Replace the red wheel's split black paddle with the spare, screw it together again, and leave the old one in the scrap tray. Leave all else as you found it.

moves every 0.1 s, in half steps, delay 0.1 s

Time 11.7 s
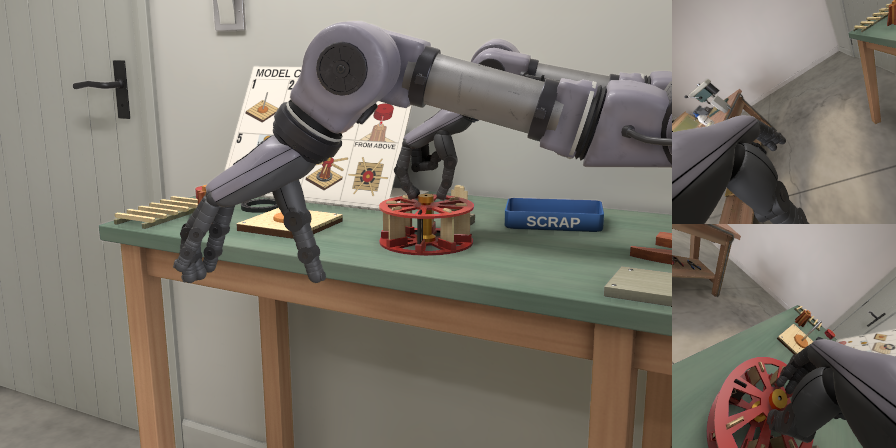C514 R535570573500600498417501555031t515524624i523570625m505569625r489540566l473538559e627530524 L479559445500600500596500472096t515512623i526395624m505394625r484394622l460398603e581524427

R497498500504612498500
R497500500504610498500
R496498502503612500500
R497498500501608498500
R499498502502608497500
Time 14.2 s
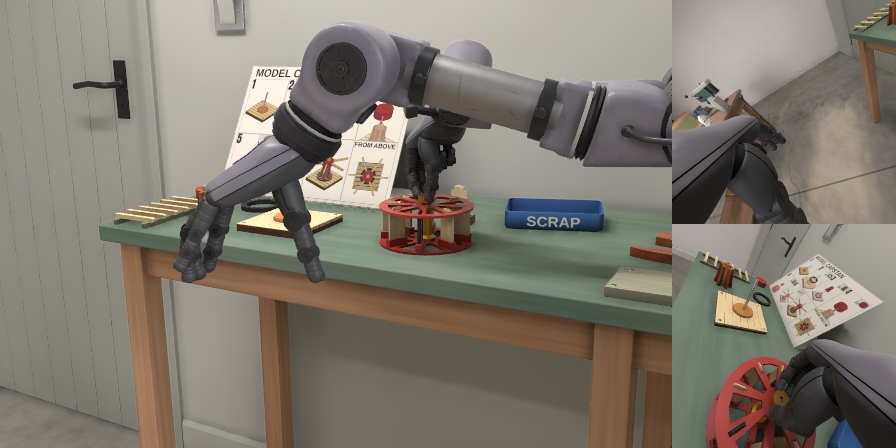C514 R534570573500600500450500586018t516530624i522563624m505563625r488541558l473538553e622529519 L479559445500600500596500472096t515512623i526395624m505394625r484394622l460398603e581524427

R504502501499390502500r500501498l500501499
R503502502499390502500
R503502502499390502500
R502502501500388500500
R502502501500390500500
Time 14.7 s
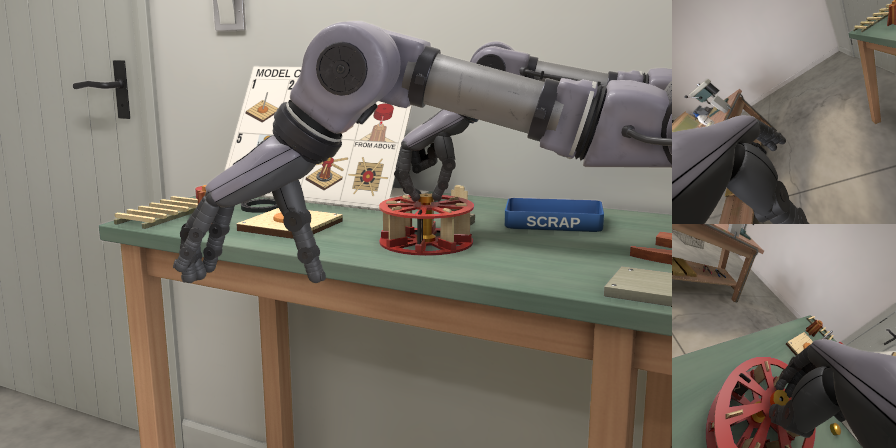C514 R535570573500600500400500502018t516530624i522563625m505563625r488542556l472539552e631527541 L479559445500600500596500472096t515512623i526395624m505394625r484394622l460398603e581524427

R503502502497388500500
R502502504496388499500
R500502503497390500500
R500502503498392499500
R500502503498390499500t498508497r500501500l500501499
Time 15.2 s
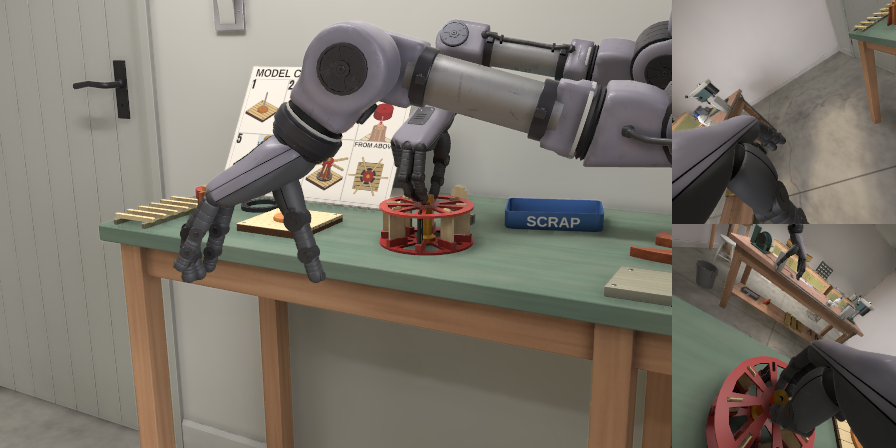C514 R535570573500600501447500415018t516531624i522564625m505563625r488542556l472540552e611516555 L479559445500600500596500472096t515512623i526395624m505394625r484394622l460398603e581524427

R500500503498390499500
R500498500500398500500t499504499i500497499m500497499
R498496499501418498500t501500501i500499500m500499500r500499500l500499501
R500496500500444497500t501499501i500501500m500500499
R500496500500472497500m500501500
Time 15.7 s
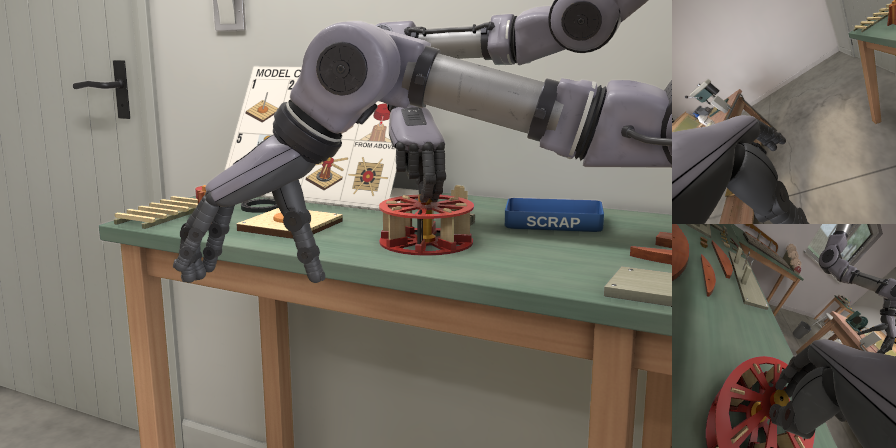C514 R535570573500600500531500405020t516530624i522564625m505564625r488542556l472540551e584498551 L479559445500600500596500472096t515512623i526395624m505394625r484394622l460398603e581524427

R500498500501492498500t500500499i500501500
Rt500499499i500501500m500501500
Rt500497500i500503500m500503500
Rt500497500i500502500m500504500
R500500500500502500500t500497500i500502500r500500502l500500501
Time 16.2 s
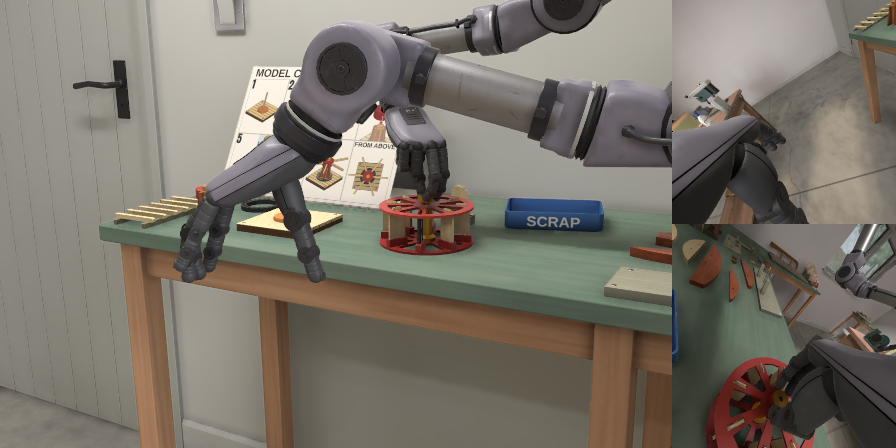C514 R535570574500600500538500407024t516528624i522567625m505567625r488542556l472539552e582496551 L479559445500600500596500472096t515512623i526395624m505394625r484394622l460398603e581524427

R500500500500518500500t499498500i500502500r500499505l500499504
R500500500500542500500t499498500r500499506l500498505
R502502501500570500500r500499506l500499505
R502500501500594500500r500499505l500499504
R503498500499606502500
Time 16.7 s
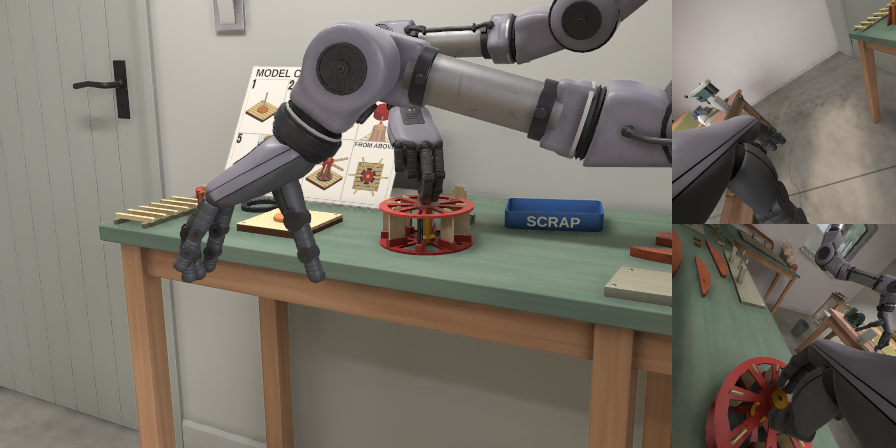C514 R535570574501600501499501400030t515525624i522569625m505569625r489540563l473538557e598509554 L479559445500600500596500472096t515512623i526395624m505394625r484394622l460398603e581524427

R502498497499610502500r500500502
R502500497499612502500r500500501
R500502497499612502500r500500501
R500500497500610503500
R497500498500610503500
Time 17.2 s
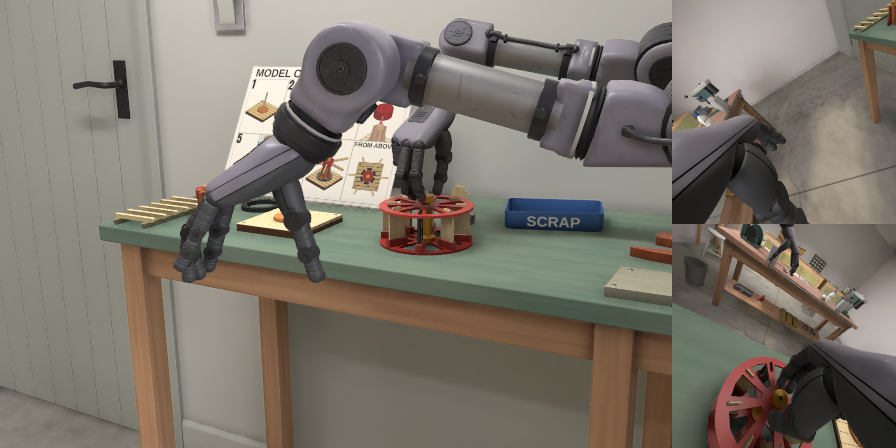C514 R535569573501600500414501448030t515524624i522569625m505569625r489540566l473537559e627523550 L479559445500600500596500472096t515512623i526395624m505394625r484394622l460398603e581524427

R498500499500612503500
R498500499502610501500
R498500499502610501500
R497500500503610500500
R497500500503612500500i500501500
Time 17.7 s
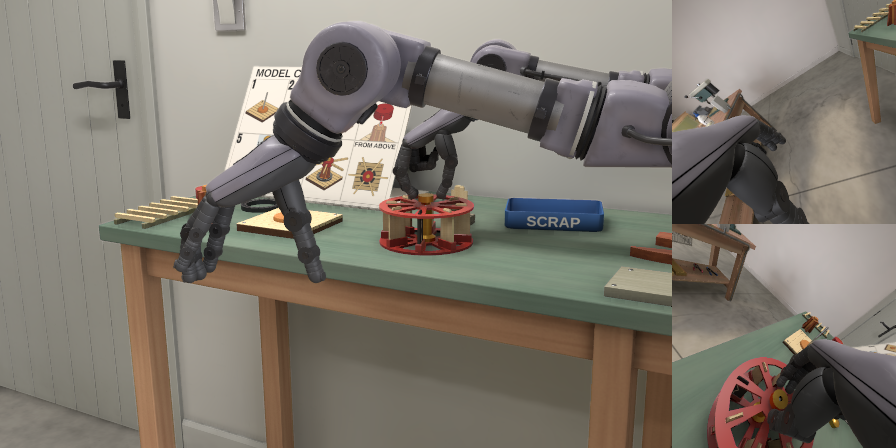C514 R535569573500600498412501547030t515524624i522569625m505569625r489540566l473537559e628530526 L479559445500600500596500472096t515512623i526395624m505394625r484394622l460398603e581524427

R496498499503608500500
R497498500504608498500
R497500500504610498500
R497500500501610498500
R497498500501608498500
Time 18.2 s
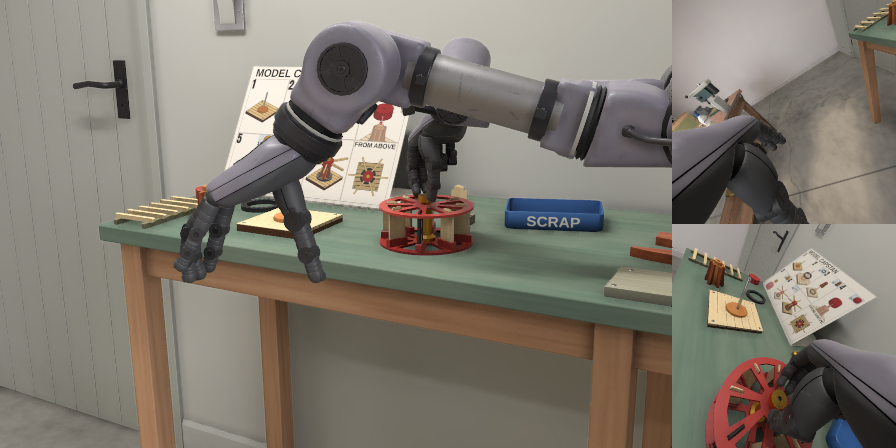C514 R535570573499600499495501600030t515524624i523570625m505569625r489540566l473537559e609525516 L479559445500600500596500472096t515512623i526395624m505394625r484394622l460398603e581524427

R498498503501608498500
R499498502501612498500i500501500
R500498503500610497500t500503500i500497500m500496500
R500498503500608497500i499494500
R500498503500594497500i499491500m500496500
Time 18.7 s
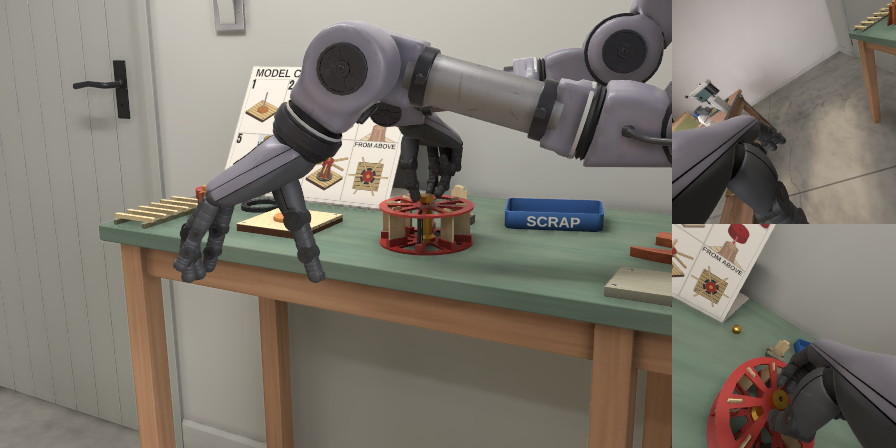C514 R534570573499600500582501557028t515526624i522569625m505568625r489540566l473537559e585508527 L479559445500600500596500472096t515512623i526395624m505394625r484394622l460398603e581524427

R502496501500570497500t500503500i500497500m500496500
R503498500500540497500i500497500m500496500
Ri500501500
R500502500498484499500t500499500m500499500
R500502500498458499500t500504499i500499500m500498499r500500499
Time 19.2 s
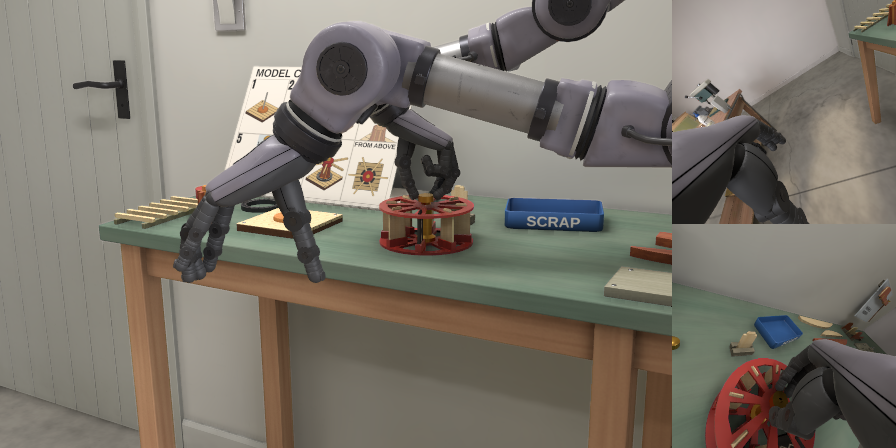C514 R535570574500600501598500518021t515528624i522564625m505563625r489540566l473537559e578500532 L479559445500600500596500472096t515512623i526395624m505394625r484394622l460398603e581524427

R500504497499428502500t500507498i500497499m500497498r500500497l500500498
R498504499499404502500t500508498i500496499m500496498
R500504497500394500500r500500497l500500497
R501504498502392501500t500508498i500496499m500495499r500500497
R502502497502390501500l500500498
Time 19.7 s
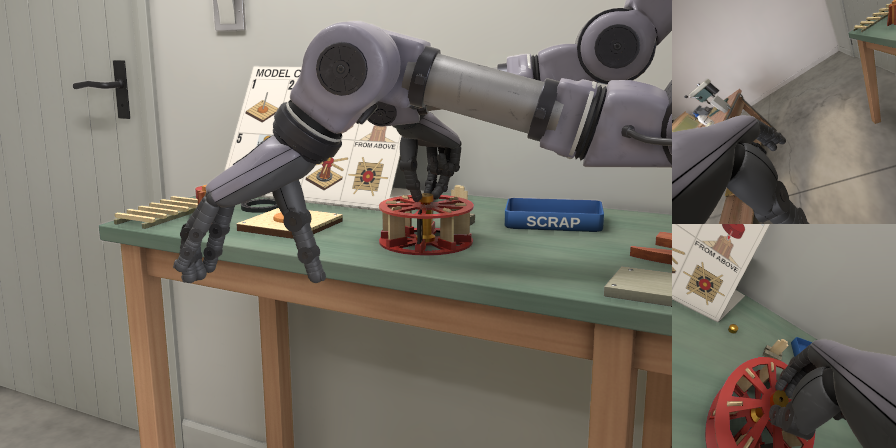C514 R534570573500600499557501582018t515530623i522563625m505563625r489540562l473537557e598519520 L479559445500600500596500472096t515512623i526395624m505394625r484394622l460398603e581524427

R502502497502390501500i500496499r500500497l500500498
R502504497502390501500r500501497l500500498
R504504498502392501500
R504504498500390500500r500501498l500501498
R504504498500388500500
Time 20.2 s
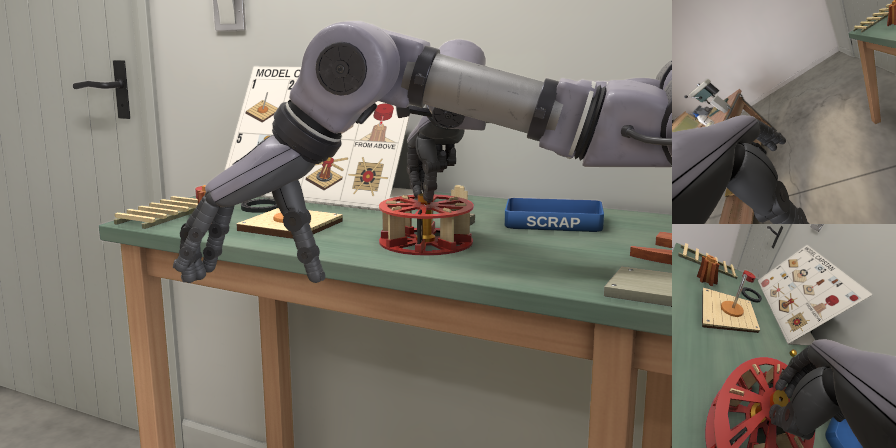C514 R534570573500600500459500591018t516530623i522563625m505563625r488541558l473537554e621529518 L479559445500600500596500472096t515512623i526395624m505394625r484394622l460398603e581524427

R503502500499388502500i500495499r500501498l500501498
R503502500499390502500
R503502500499392502500
R504504501497390500500r500501499l500501499
R504502501497388500500
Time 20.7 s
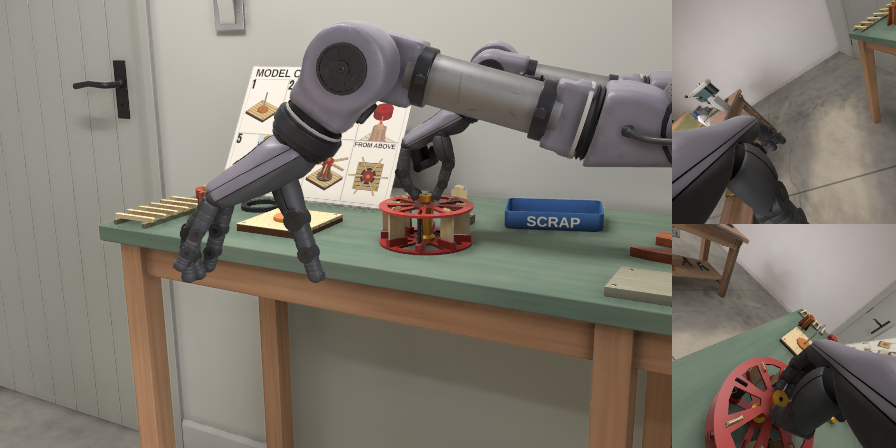C514 R535570573500600501401500512018t516530623i522563625m505563625r488542556l473538552e631528539 L479559445500600500596500472096t515512623i526395624m505394625r484394622l460398603e581524427

R504502501498390499500
R503502502498390499500
R503502502497388500500
R503502502496392499500
R500502503498388499500
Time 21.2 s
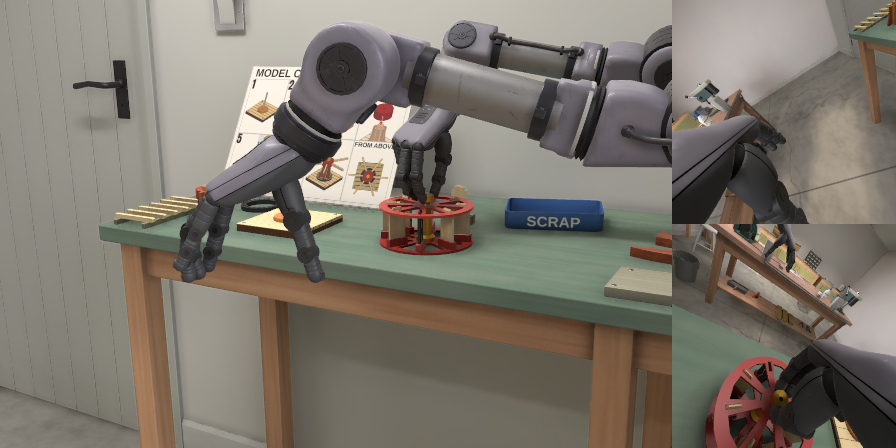C514 R535570573499600501438500422018t516530623i522563625m505563625r488543555l472539551e614517555 L479559445500600500596500472096t515512623i526395624m505394625r484394622l460398603e581524427

R500502503500388497500
R500500503500390497500t499506499i500496499l500501500
R502498501500410497500t500503499i500498499m500498499
R501496498500430497500t500499500i500500499m500501500l500499500
R501496498501460498500i500501500l500499500
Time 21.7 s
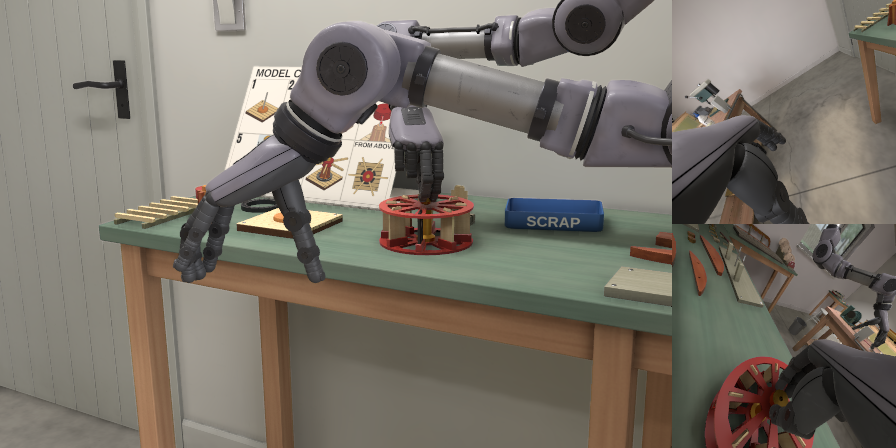C514 R535570574500600500526500403019t516529623i522563625m505563625r488543555l472540551e585499552 L479559445500600500596500472096t515512623i526395624m505394625r484394622l460398603e581524427

Rt500499500m500501500
Ri500501501m500501500
Rt500498500i500503500m500502500
R500500500t500497500i500503500m500503500
Ri500503500
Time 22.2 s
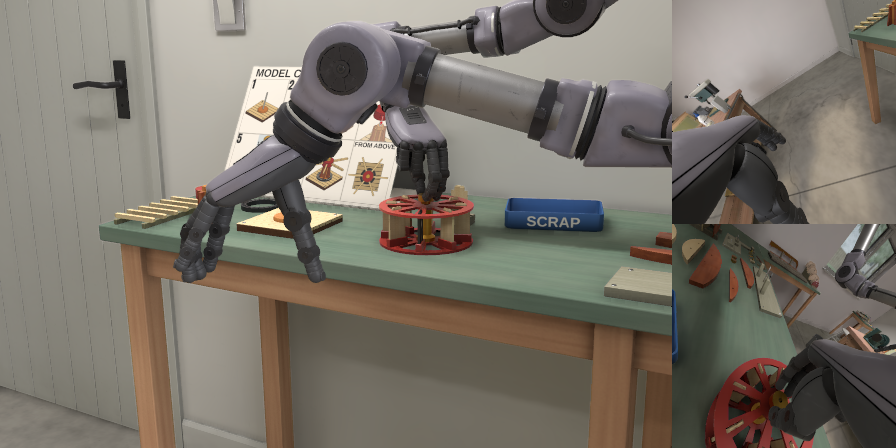C514 R535569574500600500537500407024t516527624i522566625m505565625r488543555l472539551e583497551 L479559445500600500596500472096t515512623i526395624m505394625r484394622l460398603e581524427

R500500500500504500500i500503500m500504500r500498504l500499503
R500500500500524500500r500497506l500499505
R500500500500550500500t500499501r500497507l500500506
R502500501500578500500i500501500r500499506l500499505
R502498501499600502500r500500505
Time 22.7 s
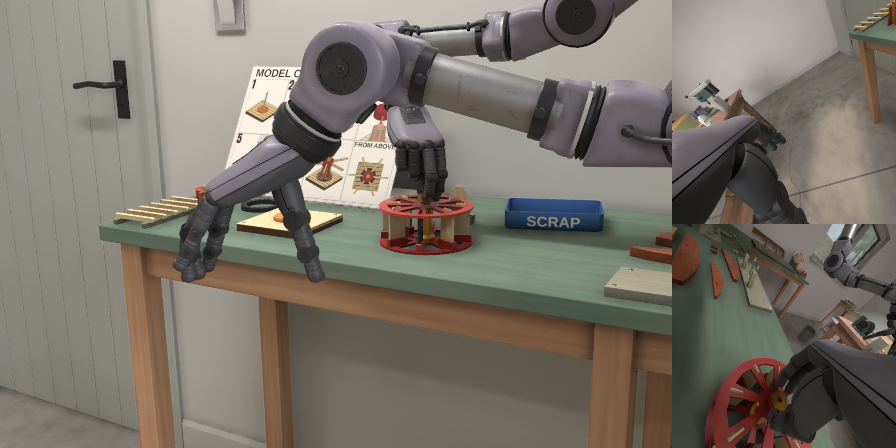C514 R535569574500600501512501401030t515524624i522569625m505570625r489540562l473538556e594506553 L479559445500600500596500472096t515512623i526395624m505394625r484394622l460398603e581524427

R503500500499608502500l500499502
R502500497499608502500
R501500496499612502500
R500500497499612502500
R498500499499608502500
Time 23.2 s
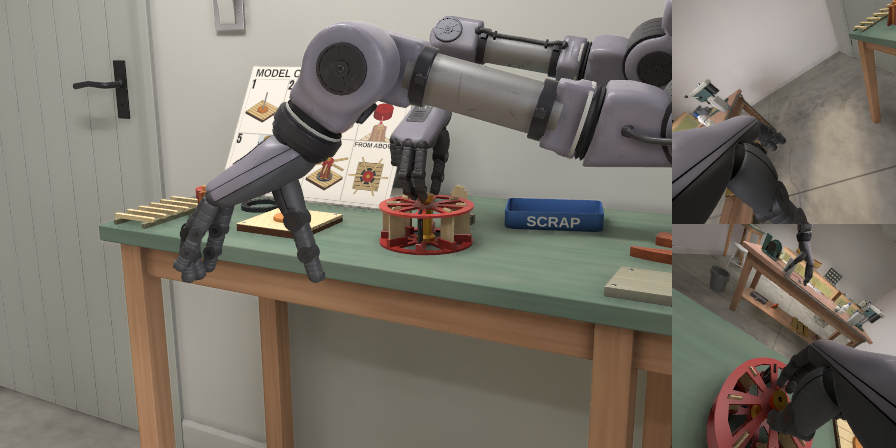C514 R535569573501600501422501437031t515524624i523570625m505570625r489540566l473537559e624522552 L479559445500600500596500472096t515512623i526395624m505394625r484394622l460398603e581524427

R498500499500608503500
R498500499500610503500
R498500499502610501500
R497500500503608500500
R497500500503610500500
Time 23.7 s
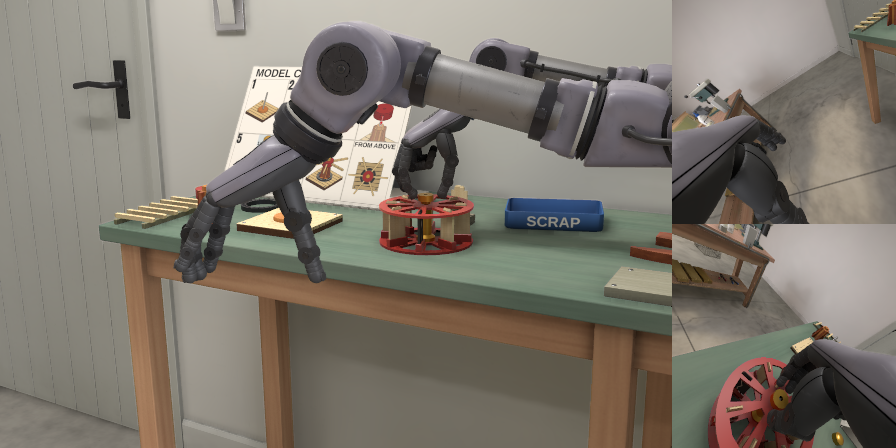C514 R535569573500600499406501533031t515524624i523570625m505570625r489540566l473537559e630530529 L479559445500600500596500472096t515512623i526395624m505394625r484394622l460398603e581524427

R497500500503608500500
R497498500503612500500
R496498499504608498500
R496500499504610498500
R497500500501610498500
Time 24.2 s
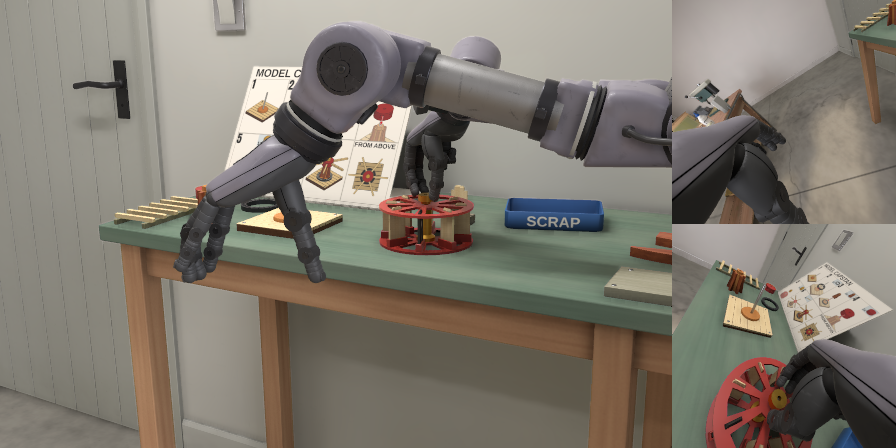C514 R535569573499600499479501598031t515524624i523570625m505570625r489540566l473537559e613526516 L479559445500600500596500472096t515512623i526395624m505394625r484394622l460398603e581524427

R499498502501608498500
R499498502502608497500
R499498502501610498500t500502500i500498500m500498500
R499498502500610497500t500505500i500496500m500495500
R500498503500604497500i500496500
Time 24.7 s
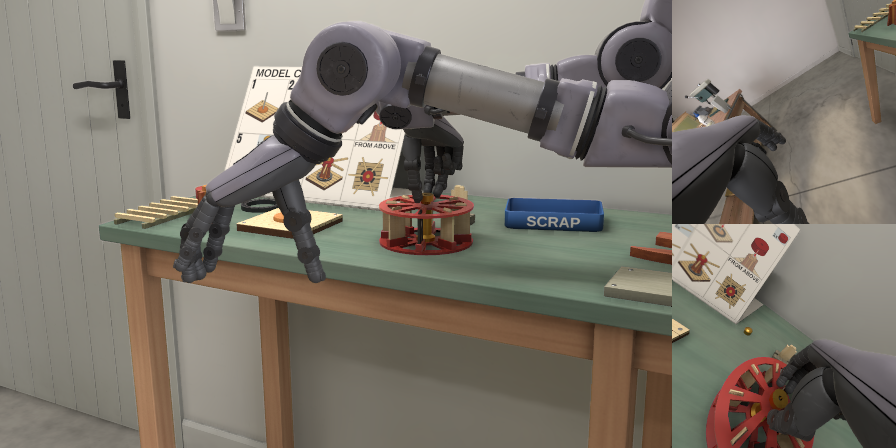C514 R534570573499600500572501569029t515525624i522569625m505569625r489540566l473537559e588512525 L479559445500600500596500472096t515512623i526395624m505394625r484394622l460398603e581524427

R500496503500584497500t500505500i500496500m500495500
R503498502500560497500t500504500i500496500m500496500
R503498500498532499500t499500500i500501500m500499500
R500498500498506499500t500505499i500499500m500499499r500500499
R500502500498476499500t501509497i500497499m500497498r500500497l500500498
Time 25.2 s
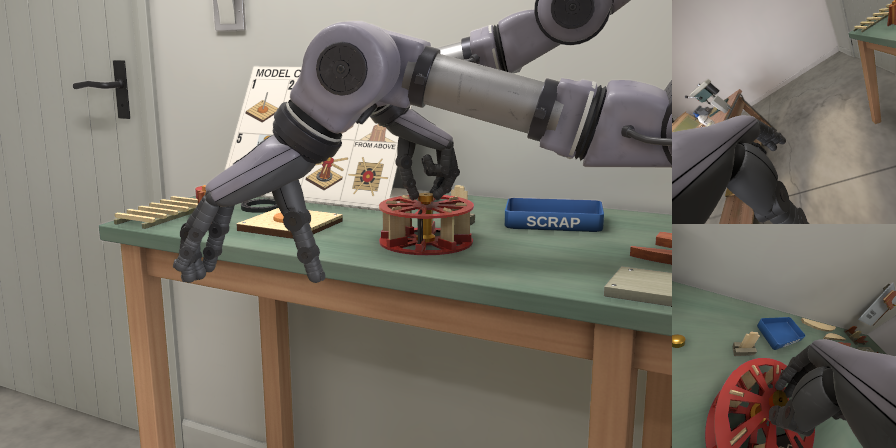C514 R535569574500600500598500519021t515528625i522565625m505564626r489540566l473537559e578500532 L479559445500600500596500472096t515512623i526395624m505394625r484394622l460398603e581524427

R498504499500448500500t501512497i500495499m500495498
R501506498500422500500t501508497i500497499m500496498r500500497l500500497
R501504498500402500500t501508498i500497499m500495498r500500497
R501504498500390500500t501509497l500500498
R501504498502390501500t500509498i500497499r500500497l500500498
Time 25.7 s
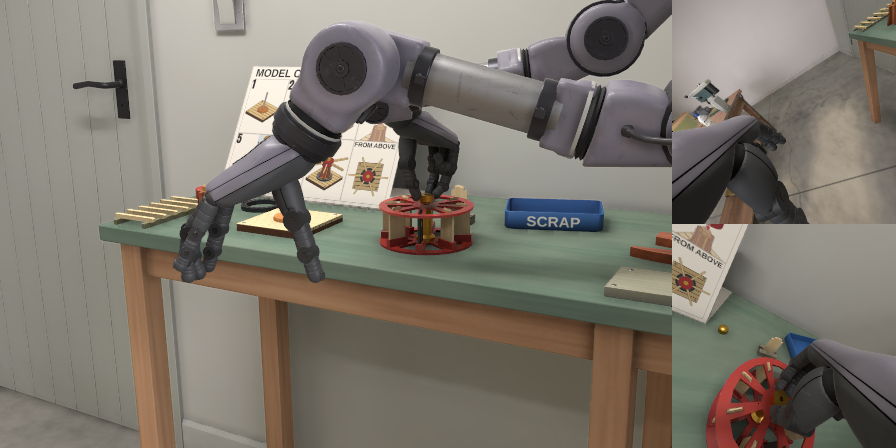C514 R534570574500600500567500575018t516531624i522564625m505563624r489540561l473537556e594516521 L479559445500600500596500472096t515512623i526395624m505394625r484394622l460398603e581524427

R501504498502388501500r500501497l500500498
R503502500502388501500
R503502500500388500500m500496499r500501498l500501498
R503502500500390500500
R503502500500388503500r500501498l500501498
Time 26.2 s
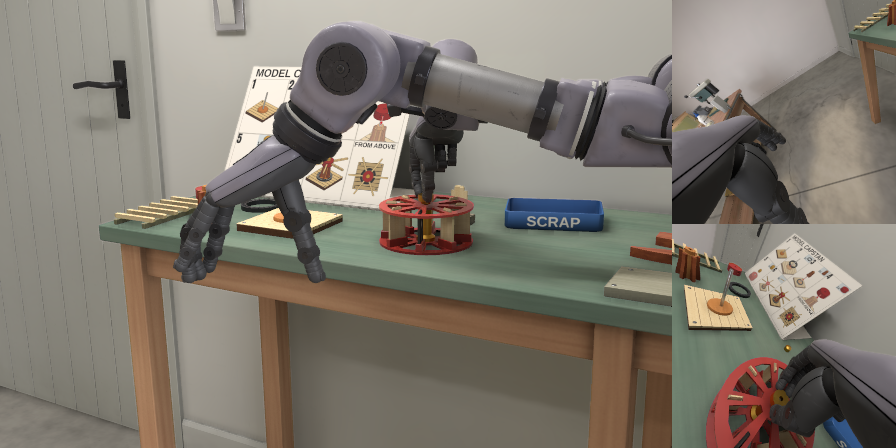C514 R534570573501600499470501595018t515530624i522564625m505563624r488541558l473538553e618528517 L479559445500600500596500472096t515512623i526395624m505394625r484394622l460398603e581524427

R503502500500390503500
R503502500500390500500
R502502501500388500500r500501499l500501499
R502502501499388502500
R502502501499390502500
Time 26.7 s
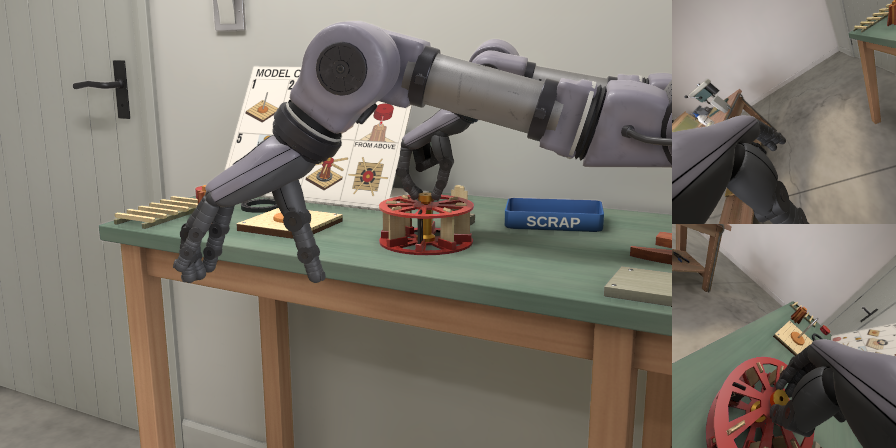C514 R535570573501600501403501524018t515531624i522564625m505563625r488542556l473539551e631529536 L479559445500600500596500472096t515512623i526395624m505394625r484394622l460398603e581524427

R502502501497388500500
R502502501497388500500
R502502501497390500500
R502502501497388500500
R502502501497390500500
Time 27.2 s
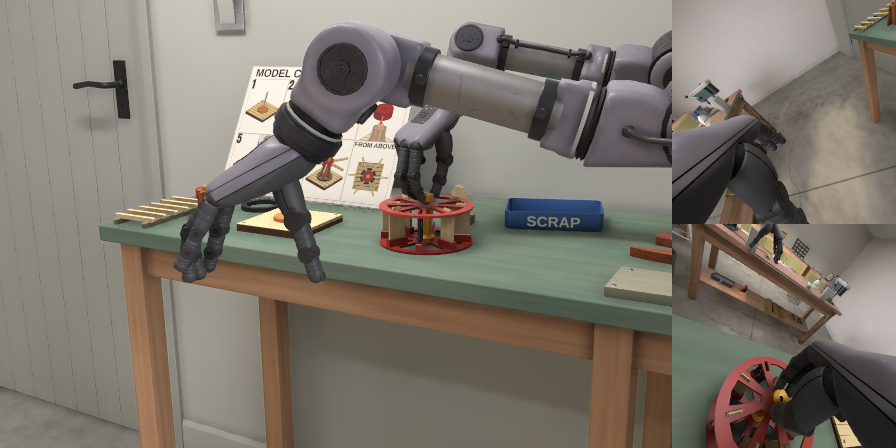C514 R535570574500600501429501429018t515531624i522564625m505563625r488543555l472539551e618519554 L479559445500600500596500472096t515512623i526395624m505394625r484394622l460398603e581524427

R499502502498388499500
R499502502500390497500
R500500500500396497500t499505498i500497499m500497499l500501500
R501496498498414499500t500501500i500499500m500499500l500501500
R501496498498438499500t500499500i500499500m500500499l500499500
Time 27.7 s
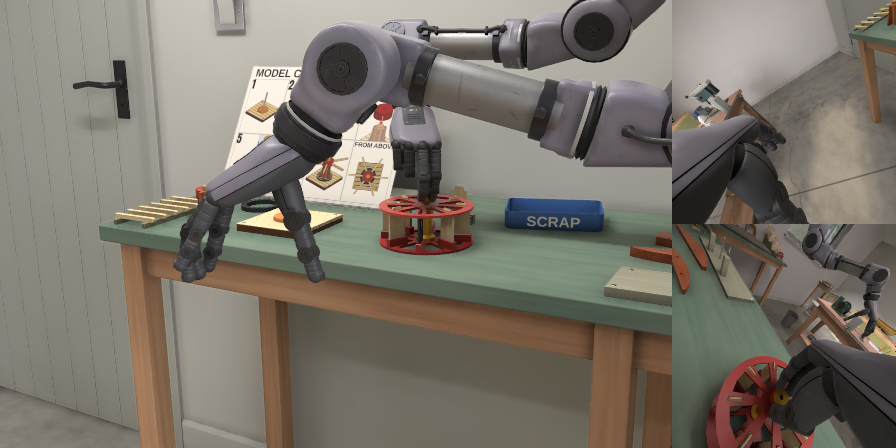C514 R535570574500600500520500402019t515531624i522565625m505564625r488543555l472540551e587500552 L479559445500600500596500472096t515512623i526395624m505394625r484394622l460398603e581524427

R501496498501466498500i500501500m500501500l500499500
Rt500499500
Ri500502500m500501500
Rt500497500i500504500m500504500
Rt500497500i500503500
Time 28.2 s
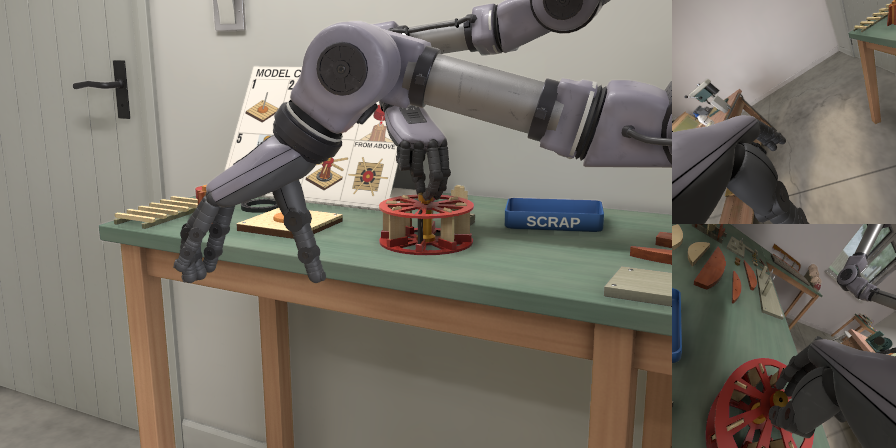C514 R535569574500600500540500408022t515529624i522566625m505565625r488543555l472539551e582496551 L479559445500600500596500472096t515512623i526395624m505394625r484394622l460398603e581524427

Ri500501500r500500501
R500500500500512500500t500498500i500501500r500498505l500499504
R500500500500534500500t500498500r500497506
R502500501500562500500m500501500r500497507l500499505
R502500501500588500500r500499506l500499505
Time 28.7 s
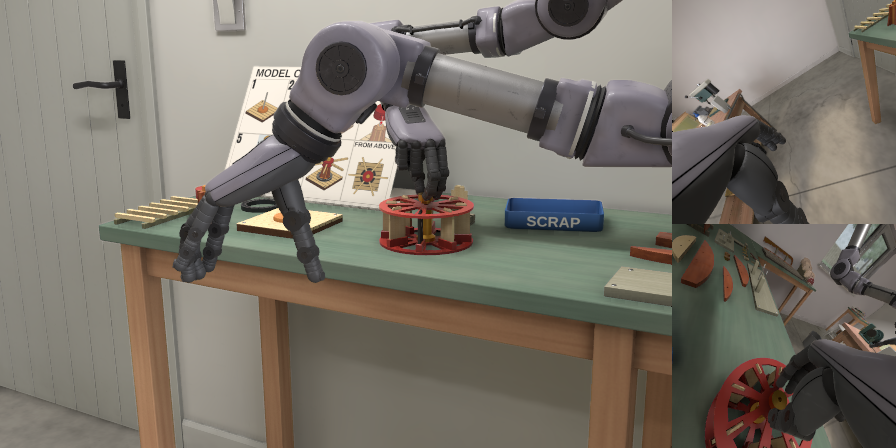C514 R535569574500600500523500403029t515525624i522569625m505569625r489540560l473538554e590503553 L479559445500600500596500472096t515512623i526395624m505394625r484394622l460398603e581524427

R503500500500604500500
R502500497499608502500l500500503
R502500497498608503500
R500500497499608502500r500500501
R500500497499612502500
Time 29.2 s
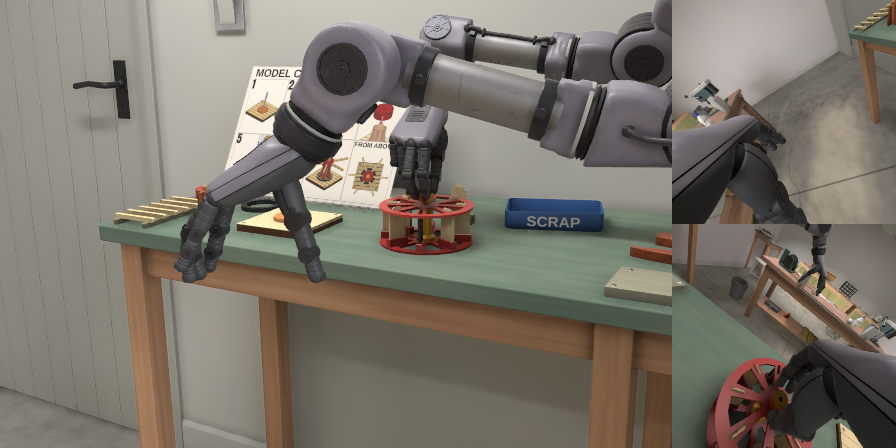C514 R535569574501600500433501426030t515524624i522569625m505570625r489540565l473538559e621520554 L479559445500600500596500472096t515512623i526395624m505394625r484394622l460398603e581524427

R500500497500612503500
R498500499502608501500
R497500500502608501500
R497500500502612501500
R498500499502610501500
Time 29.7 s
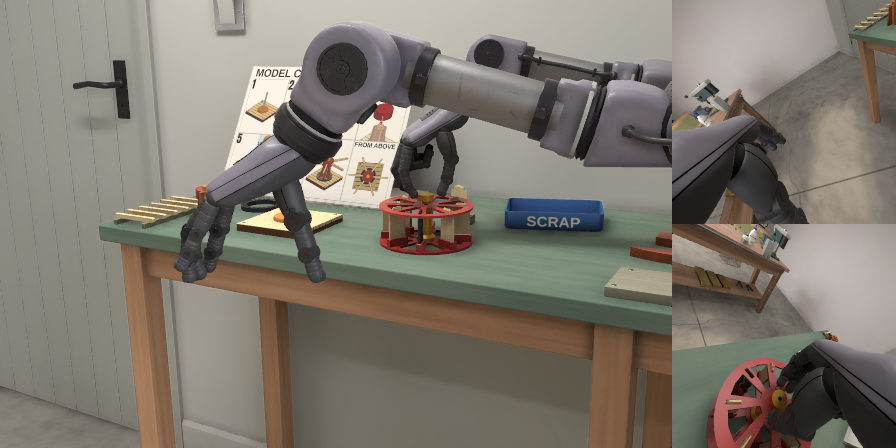C514 R535569573501600499402501520030t515524624i522569625m505570625r489540566l473538559e631529533 L479559445500600500596500472096t515512623i526395624m505394625r484394622l460398603e581524427

R498500499503608500500
R497500500504610498500
R497500500504612498500
R497500500503612500500
R497500500503610500500
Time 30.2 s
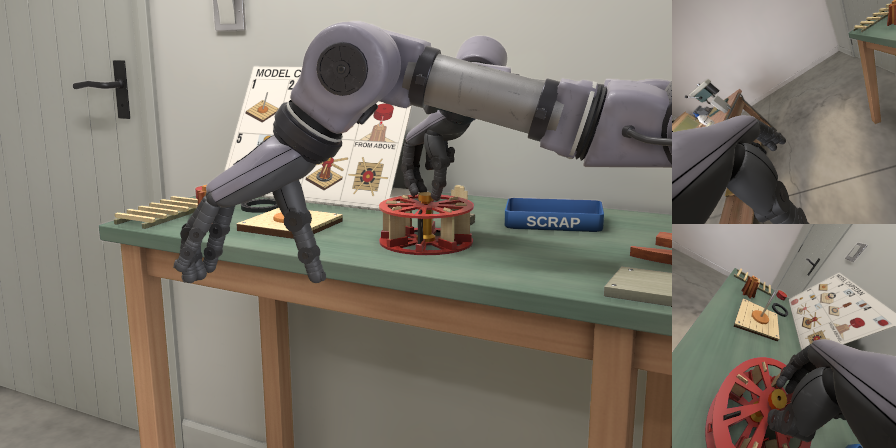C514 R535569573499600499467501594030t515524624i522569625m505570625r489540566l473538559e616527517 L479559445500600500596500472096t515512623i526395624m505394625r484394622l460398603e581524427

R497498500502608497500
R497498500502608497500
R499498502501608498500
R500498503500612497500t500503500i500498500m500498500
R500498503500610497500t500505500i500497500m500496500
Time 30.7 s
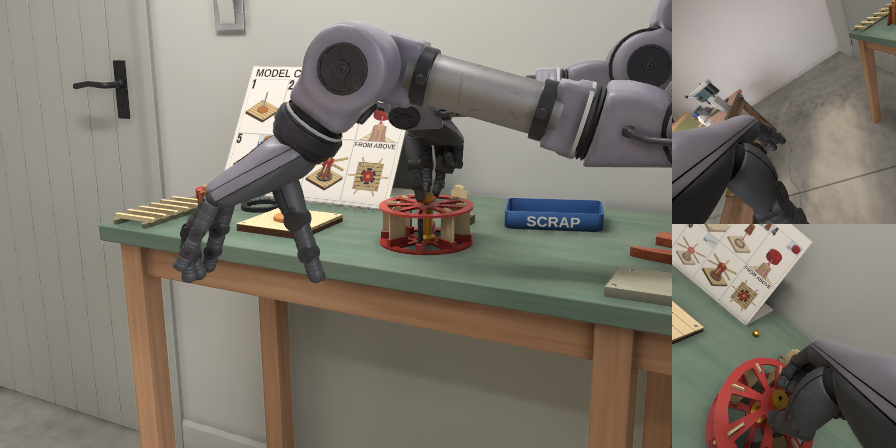C514 R534569573499600500563501578030t515524624i522569625m505570625r489540566l473538559e591514523 L479559445500600500596500472096t515512623i526395624m505394625r484394622l460398603e581524427

R500496503500598497500
R502498501500574497500t500504500i500497500m500496500
R502498501500550497500t500504500i500497500m500496500
Rt500499500m500496500
R502500501500492500500i500497501
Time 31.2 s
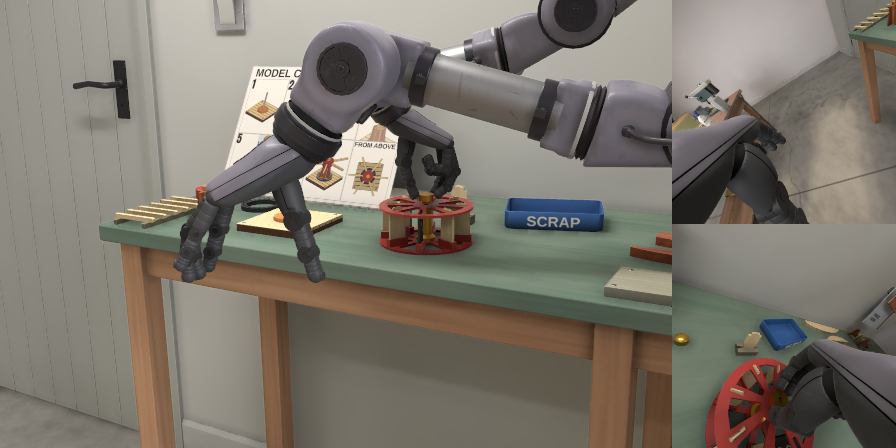C514 R534569574500600501598500519021t515529625i522565625m505564625r489540566l473538559e578500532 L479559445500600500596500472096t515512623i526395624m505394625r484394622l460398603e581524427

R501502498500466500500t501503499i500501500m500500499
R500504497500438500500t501508498i500499499m500498499r500501498l500500499
R498506499499410502500t501513497i500497499m500497499r500500497l500500497
R501504498500396500500i500496499m500495499
R501504498500390500500m500494498r500500497
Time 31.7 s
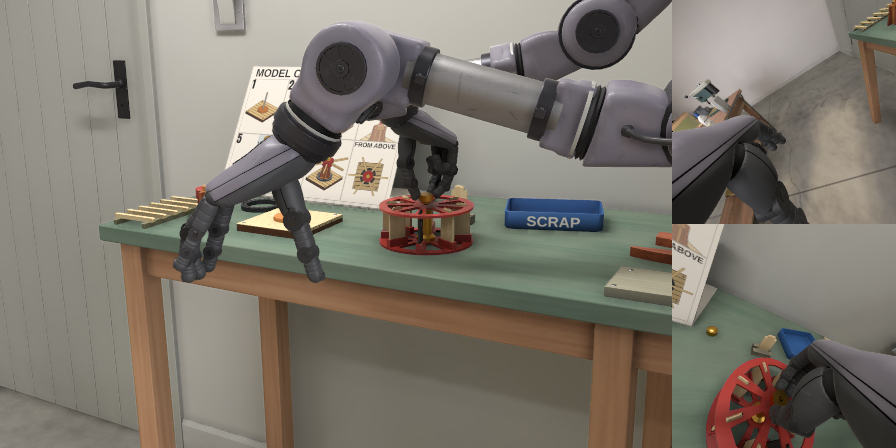C514 R534570574499600500575501566018t516531624i522564625m505564625r489540564l473538558e592514523 L479559445500600500596500472096t515512623i526395624m505394625r484394622l460398603e581524427

R501504498500390500500t500510498m500495498r500500497l500500498
R503504500502390501500l500500498
R503504500502388501500r500500497l500500498
R503502500502390501500l500500498
R503502500502392501500
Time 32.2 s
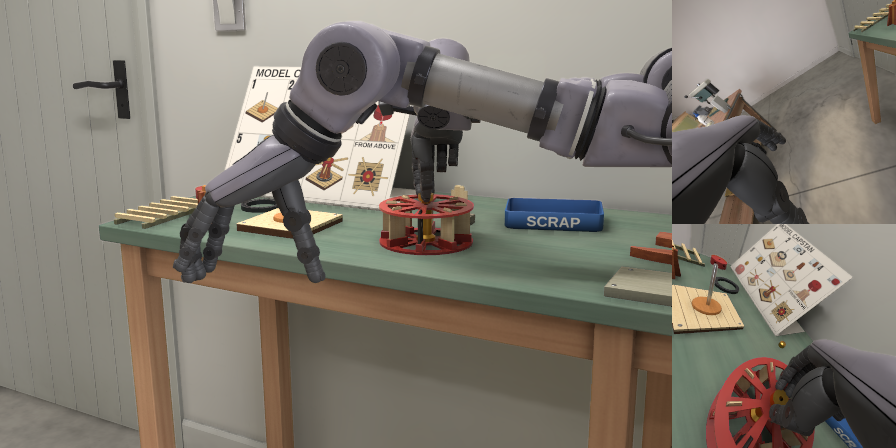C514 R534570573500600499482501598018t515531624i522564625m505563624r489540560l473538555e616527517 L479559445500600500596500472096t515512623i526395624m505394625r484394622l460398603e581524427

R503504500500390500500r500501497l500501498
R503504500499390502500
R503502500499390502500
R503502500499388502500t499510497r500501499l500501499
R502502501499388502500
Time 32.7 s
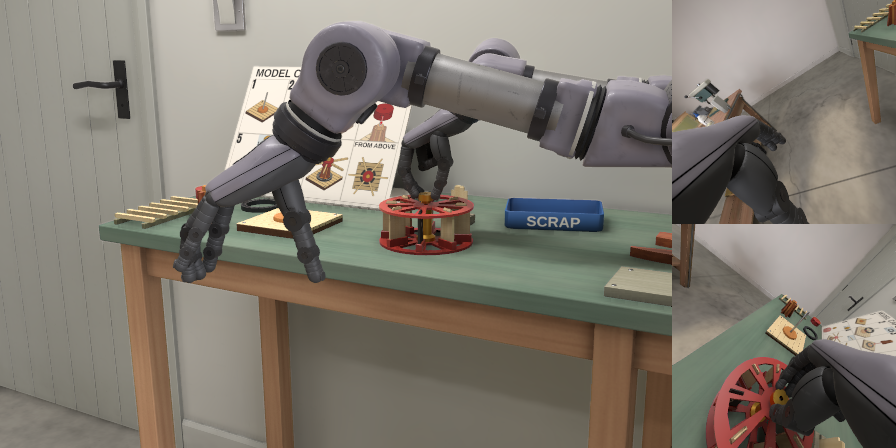C514 R535569573501600501407500536018t516531624i522564625m505563624r488541557l473539552e631529533 L479559445500600500596500472096t515512623i526395624m505394625r484394622l460398603e581524427

R502502501497388500500
R502502501497388500500i500496499r500501499l500501499
R502502501497388500500
R502502501497390500500
R500502503498388499500
